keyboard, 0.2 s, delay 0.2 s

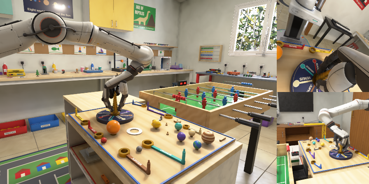R -110 258 808, -1 100 0, -100 -1 -2, 16, tips 22 47 176, 34 83 178, 8 87 178, -14 61 79, -31 59 72. Base. Camera 1101, 1 21 98, 100 -2 0

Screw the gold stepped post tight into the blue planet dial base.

> w1 q12 z3 thumb 0 -6 1 index 1 3 1 middle 0 4 1
